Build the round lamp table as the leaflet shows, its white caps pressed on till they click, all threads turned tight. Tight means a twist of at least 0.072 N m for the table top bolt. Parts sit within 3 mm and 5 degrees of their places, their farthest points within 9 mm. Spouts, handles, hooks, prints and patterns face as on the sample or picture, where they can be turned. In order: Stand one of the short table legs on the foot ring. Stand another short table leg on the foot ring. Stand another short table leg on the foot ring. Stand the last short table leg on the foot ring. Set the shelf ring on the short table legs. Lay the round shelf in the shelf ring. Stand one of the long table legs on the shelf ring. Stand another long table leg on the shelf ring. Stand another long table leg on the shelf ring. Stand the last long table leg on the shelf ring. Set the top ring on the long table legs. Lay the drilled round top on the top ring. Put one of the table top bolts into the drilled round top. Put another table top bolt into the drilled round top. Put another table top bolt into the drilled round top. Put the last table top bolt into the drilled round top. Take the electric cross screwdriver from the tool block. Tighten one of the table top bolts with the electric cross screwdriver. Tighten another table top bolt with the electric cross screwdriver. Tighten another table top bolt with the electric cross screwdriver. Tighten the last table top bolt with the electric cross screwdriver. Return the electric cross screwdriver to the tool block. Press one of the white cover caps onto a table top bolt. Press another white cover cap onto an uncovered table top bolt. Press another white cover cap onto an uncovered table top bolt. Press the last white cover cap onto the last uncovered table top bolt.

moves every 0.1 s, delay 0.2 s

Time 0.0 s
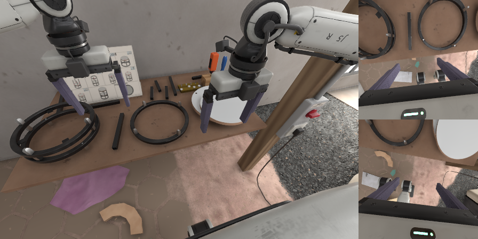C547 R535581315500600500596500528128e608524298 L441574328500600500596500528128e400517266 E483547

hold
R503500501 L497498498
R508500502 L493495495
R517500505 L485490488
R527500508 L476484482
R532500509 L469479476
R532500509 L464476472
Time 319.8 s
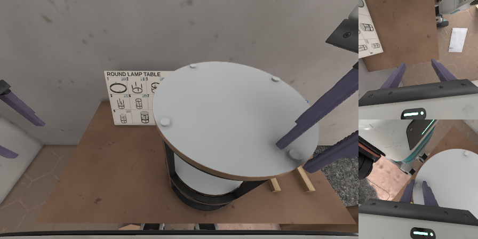C550 R542545268476596486449499586029e625509256 L395581297500600499495499400090e363534233 E500550

R500460500500500500540e489481502
R500459500500500500540e488482504
R500463500499500500534e488483503
R500473500
R500484500
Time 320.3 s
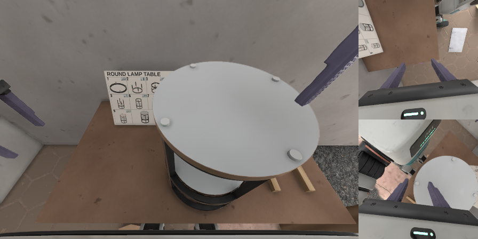C550 R542524268476596486449500586069e619499257 L395581297500600499495499400090e363534233 E500550

R500493500
hold
hold
R500501500
hold
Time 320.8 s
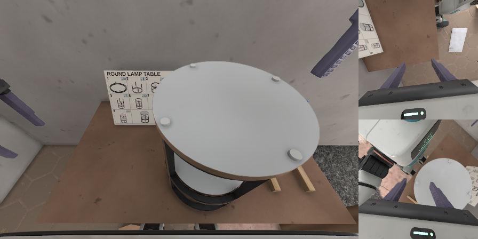C550 R542520268476596486449500586081e618497257 L395581297500600499495499400090e363534233 E500550

hold
hold
hold
hold
hold
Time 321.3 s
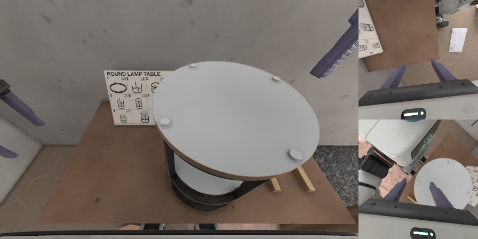C550 R542520268476596486449500586081e618497257 L395581297500600499495499400090e363534233 E500550

done
